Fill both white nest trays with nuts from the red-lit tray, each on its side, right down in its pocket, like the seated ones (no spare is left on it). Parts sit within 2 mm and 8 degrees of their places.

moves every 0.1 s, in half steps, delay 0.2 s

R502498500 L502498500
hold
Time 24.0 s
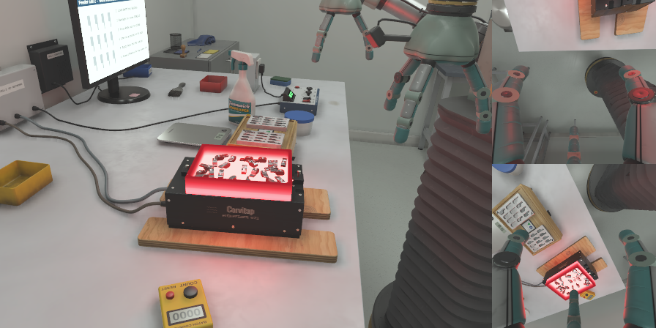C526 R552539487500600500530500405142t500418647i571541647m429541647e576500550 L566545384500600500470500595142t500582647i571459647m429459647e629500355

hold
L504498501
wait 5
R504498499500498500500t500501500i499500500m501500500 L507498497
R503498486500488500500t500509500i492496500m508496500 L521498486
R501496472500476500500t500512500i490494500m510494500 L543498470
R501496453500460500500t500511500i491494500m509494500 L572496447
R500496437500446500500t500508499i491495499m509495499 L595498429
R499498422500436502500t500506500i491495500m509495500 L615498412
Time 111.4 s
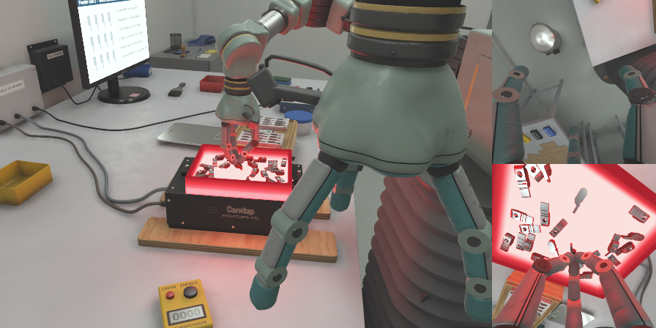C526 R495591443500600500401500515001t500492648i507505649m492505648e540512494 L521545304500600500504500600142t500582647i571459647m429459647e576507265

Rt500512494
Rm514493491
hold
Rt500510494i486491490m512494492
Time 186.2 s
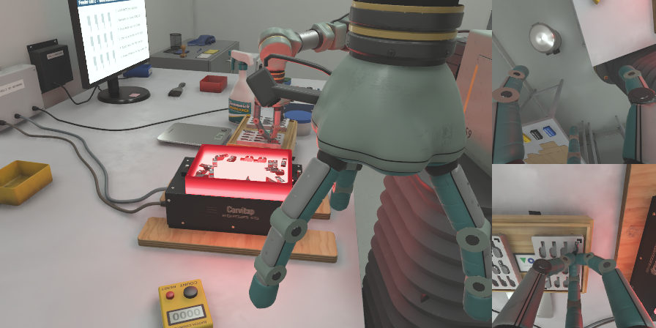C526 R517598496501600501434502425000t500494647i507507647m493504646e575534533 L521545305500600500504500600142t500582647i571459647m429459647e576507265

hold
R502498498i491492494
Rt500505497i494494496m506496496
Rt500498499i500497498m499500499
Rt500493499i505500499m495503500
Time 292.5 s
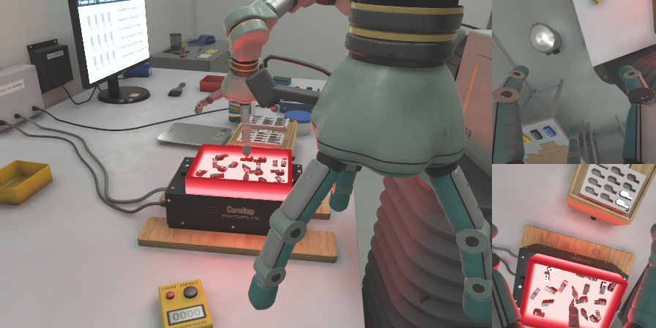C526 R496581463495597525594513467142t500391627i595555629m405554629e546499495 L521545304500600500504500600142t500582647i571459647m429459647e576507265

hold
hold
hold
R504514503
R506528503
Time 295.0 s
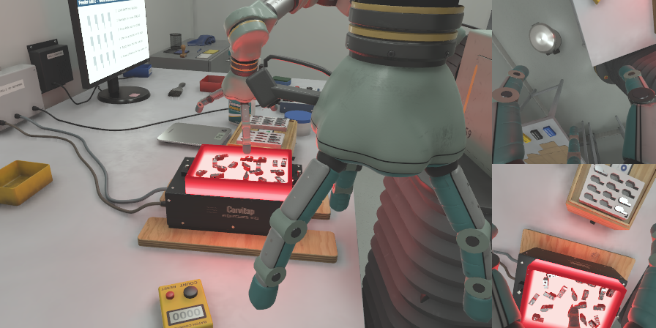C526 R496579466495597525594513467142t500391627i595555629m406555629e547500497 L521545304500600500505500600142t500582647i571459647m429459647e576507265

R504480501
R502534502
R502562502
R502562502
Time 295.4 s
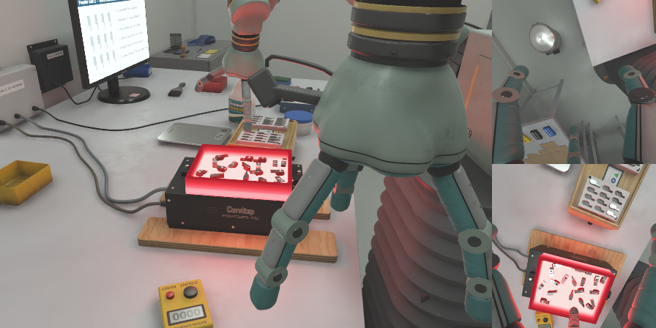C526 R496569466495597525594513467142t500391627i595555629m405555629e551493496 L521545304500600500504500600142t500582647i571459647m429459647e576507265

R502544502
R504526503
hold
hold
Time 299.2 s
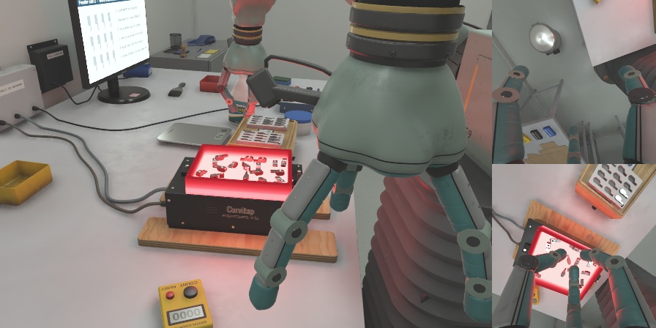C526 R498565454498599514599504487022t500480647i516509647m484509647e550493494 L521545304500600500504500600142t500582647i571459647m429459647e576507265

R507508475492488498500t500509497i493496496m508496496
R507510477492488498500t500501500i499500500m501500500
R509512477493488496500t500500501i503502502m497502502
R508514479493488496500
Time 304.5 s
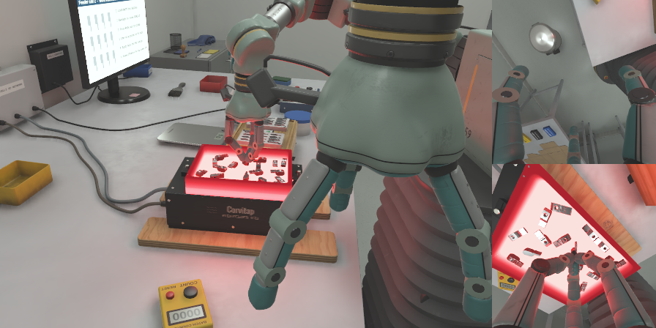C526 R500587439500600500599500511000t500493647i507505648m494503647e541507493 L521545304500600500505500600142t500582647i571459647m429459647e576507265

R502484502
R502490502
hold
hold
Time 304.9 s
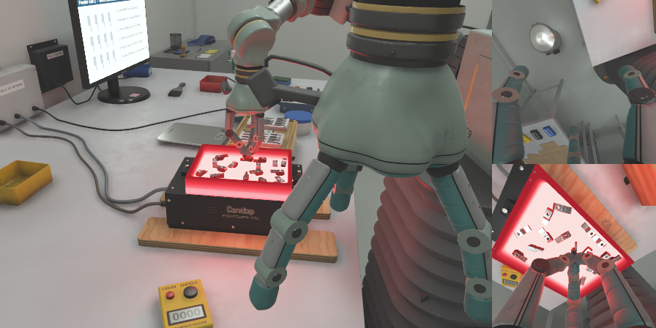C526 R501583439500600500599500511000t500493647i507505648m494503647e542505493 L521545304500600500504500600142t500582647i571459647m429459647e576507265

hold
R504476509500508500500
R508454522500522500500
R515438550500550500500
R521436578498578500500
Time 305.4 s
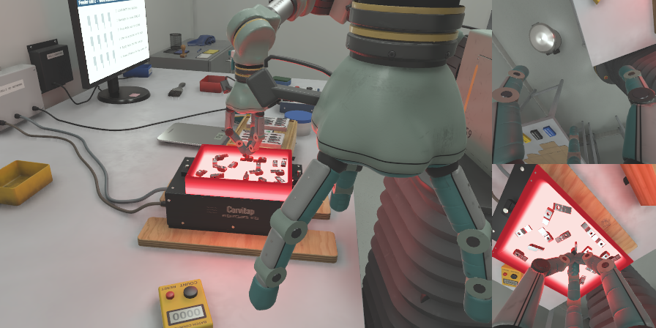C526 R501583439500600500599500510000t500493647i507505648m494503647e543505493 L521545304500600500504500600142t500582647i571459647m429459647e576507265

R529448601498602500500
R533460614498616500500e566486578
R533476621500624498500
R533488623500626498500
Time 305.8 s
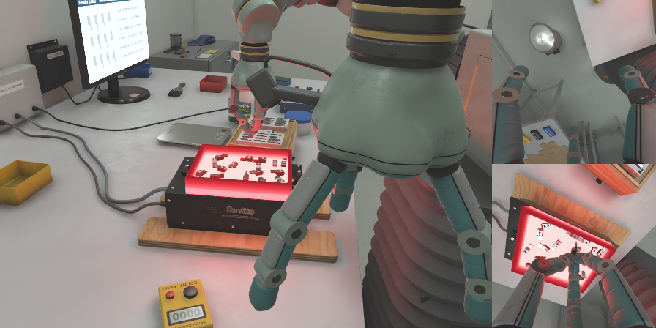C526 R503573449500600499596500474000t500493647i507505648m494503647e550500501 L521545304500600500504500600142t500582647i571459647m429459647e576507265

R533500623500626498500
R533510621498626498500
R533520623498628498500
R533532623499628496500e562556569
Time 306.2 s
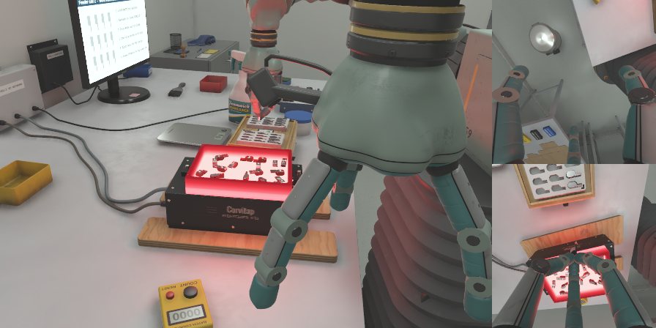C526 R508571469500600499557499418000t500493647i507505648m494503647e562500515 L521545304500600500504500600142t500582647i571459647m429459647e576507265

R533548623501628496500
R532562618501624496500
R529578603501608496500
R525586582500588498500e539574540
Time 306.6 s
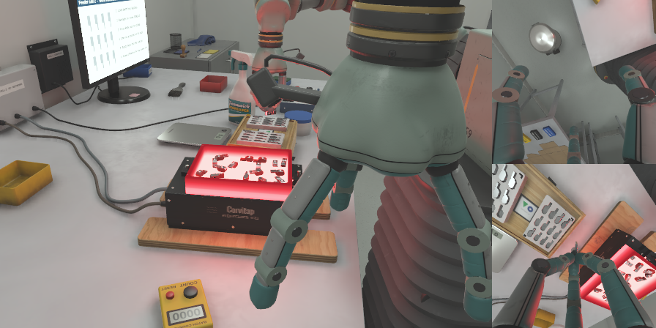C526 R514575489500600498489498401000t500493647i507506647m494503647e573508527 L521545305500600500504500600142t500582647i571459647m429459647e576507265

R517582556502560498500
R512568533502536500500
R505546515
R503528505
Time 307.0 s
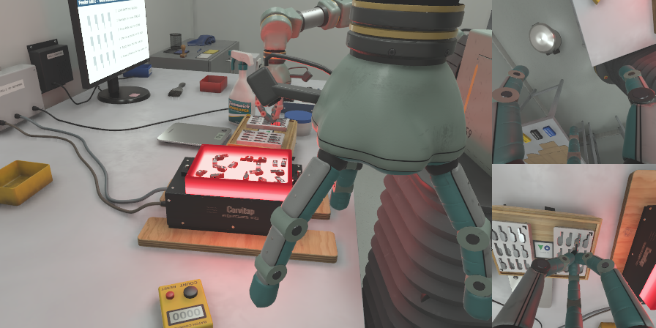C526 R518589503501600497439499421000t500493647i507506647m494503647e581520534 L521545305500600500504500600142t500582647i571459647m429459647e576507265

R502514500500502500500
hold
hold
hold
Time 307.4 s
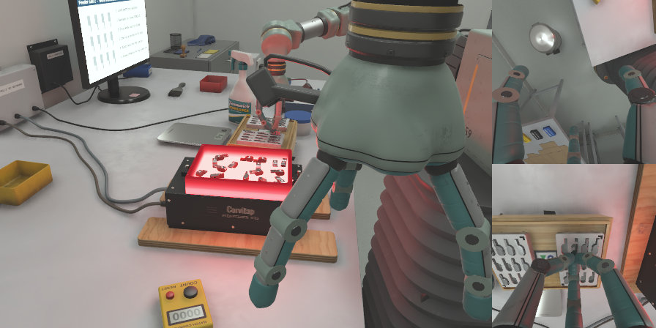C526 R518595505501600498434499425000t500493647i507506647m494503647e581523535 L521545305500600500504500600142t500582647i571459647m429459647e576507265

hold
hold
hold
R503496496
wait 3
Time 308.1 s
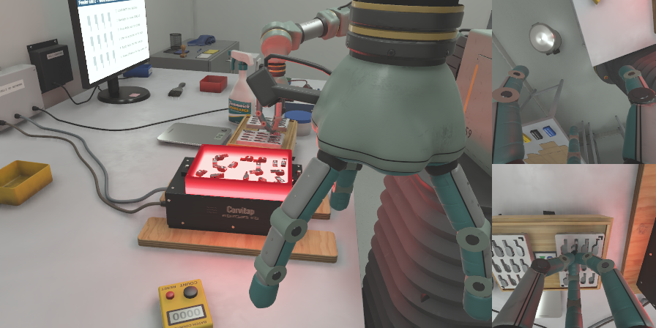C526 R518596505501600498434499425000t500493647i507506647m494503647e581524535 L521545305500600500504500600142t500582647i571459647m429459647e576507265

hold
R502500500
R502504500500498500500
R502508500
R502508500
R502508500
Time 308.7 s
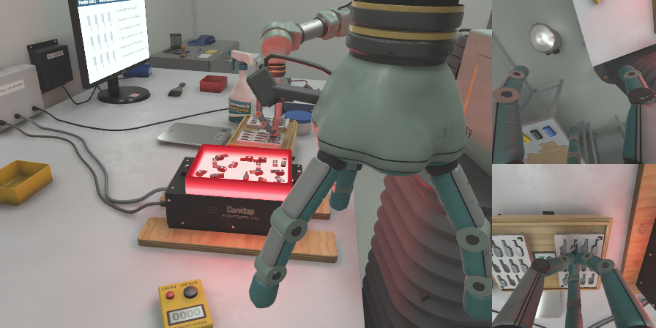C526 R518596505501600498434499425000t500493647i507506647m494503647e581524535 L521545305500600500504500600142t500582647i571459647m429459647e576507265

R502508498
R502508498
hold
hold
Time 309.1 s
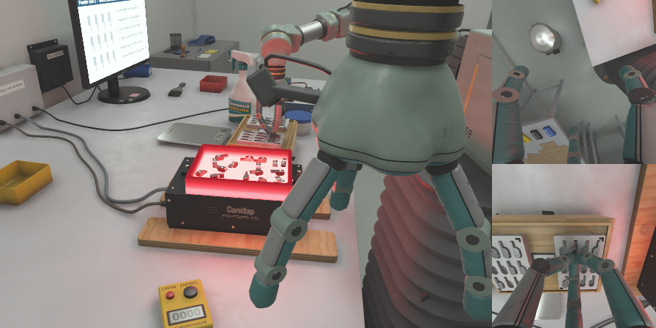C526 R518598505501600498434499425000t500493647i507506648m494503646e581524535 L521545305500600500504500600142t500582647i571459647m429459647e576507265

hold
Rt500510495i487491492m512493493
Rt500508496i489492493m509494494
hold
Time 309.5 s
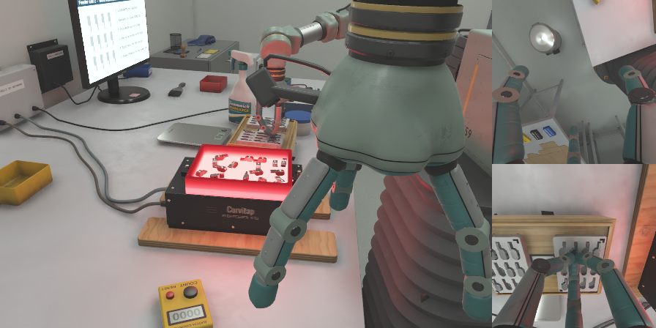C526 R518599505501600498434499425000t500493647i507506648m495503646e580525535 L521545305500600500504500600142t500582647i571459647m429459647e576507265

Rt500506497i493494495m506496496
Rt500504498i494495496m505497497
Rt500500498i498497497m501500498
Rt500495500i504500499m496503500
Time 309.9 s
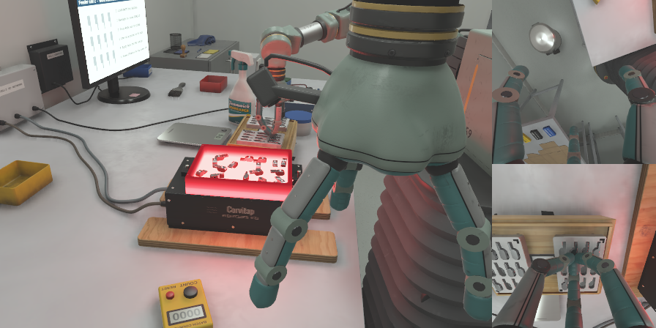C526 R518599505501600498434499425000t500493647i507505648m494503647e581525535 L521545305500600500504500600142t500582647i571459647m429459647e576507265

Rt500494500i505502499m494504500
hold
hold
R502498500
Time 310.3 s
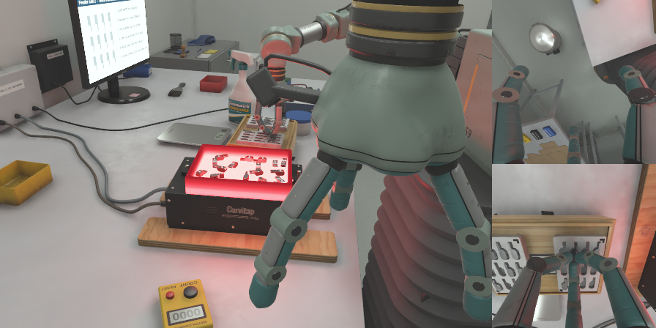C526 R518599505501600498434499425007t500488647i510506646m490506646e581525535 L521545305500600500504500600142t500582647i571459647m429459647e576507265

hold
R502496500t500497500i503502500m497501500
R502492500
R502484500
R502476498
R494464478500498500500
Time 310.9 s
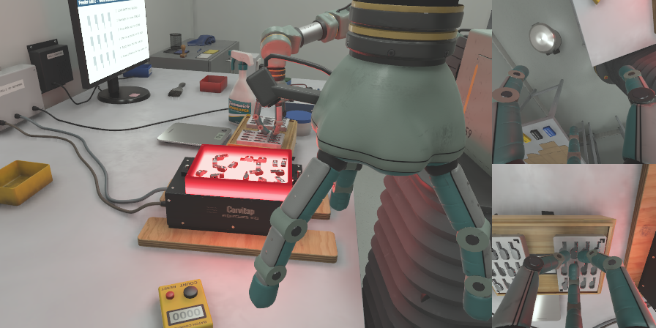C526 R518599505501600498434499425015t500484647i513508646m486508646e581525535 L521545305500600500504500600142t500582647i571459647m429459647e576507265

R479450443500492500500
R462446405500486502500
R450452380502482502500
R447464367502482500500
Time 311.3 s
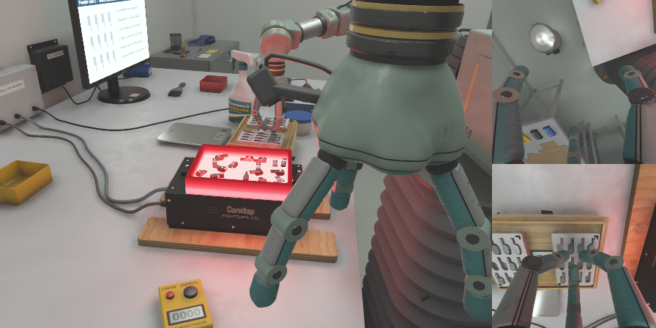C526 R517594502501600498435499424018t500483647i515509646m485508647e579522534 L521545305500600500504500600142t500582647i571459647m429459647e576507265

R445472363502480500500e396468416
R444478361500480500500e398474409
R444482361500480502500e401478401
R444484361500480502500
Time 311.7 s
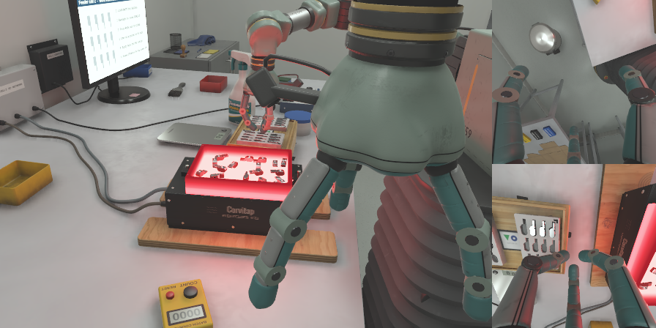C526 R508587482501600499443500418018t500483647i515509646m485508647e564517524 L521545305500600500504500600142t500582647i571459647m429459647e576507265

R444488361500480502500
R444490361500480502500
R444492361500480502500
R447494367500482502500
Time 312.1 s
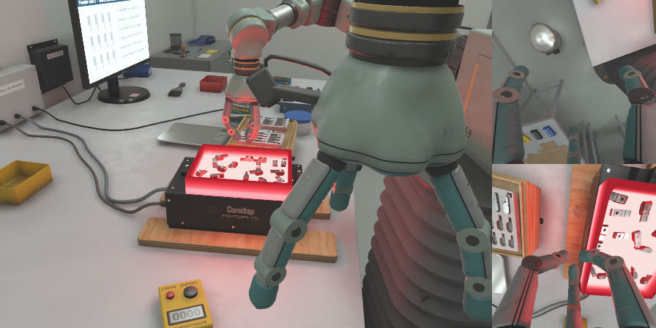C526 R498585460501600499453500412018t500483647i515509646m485508647e549513507 L521545304500600500504500600142t500582647i571459647m429459647e576507265

R452498381500484502500
R462500401500486502500
R472502425500488502500
R481504449
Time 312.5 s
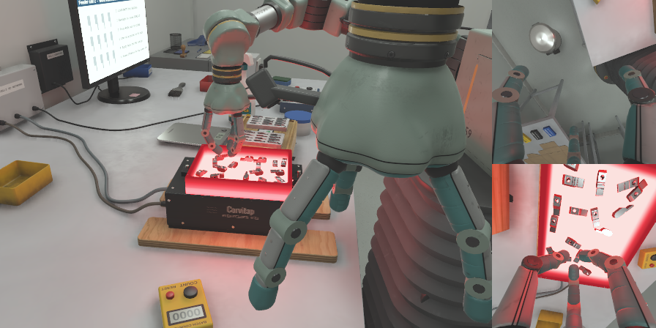C526 R488584438500600500462500407018t500483647i515509646m485508647e537514488 L521545304500600500504500600142t500582647i571459647m429459647e576507265

R490504469
R495504485500498500500
R499502496500498500500
hold
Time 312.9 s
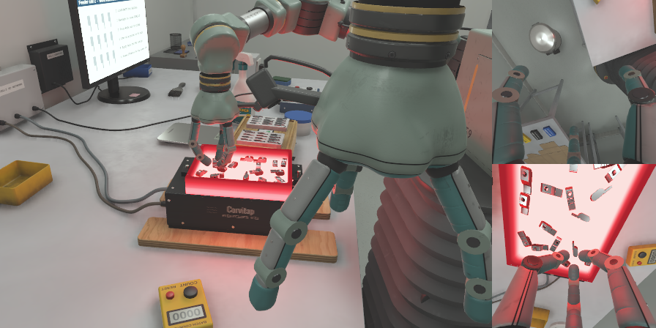C526 R484585427500600500467500406018t500483647i515509646m485508647e533515478 L521545304500600500504500600142t500582647i571459647m429459647e576507265

R502498500
hold
hold
hold
hold
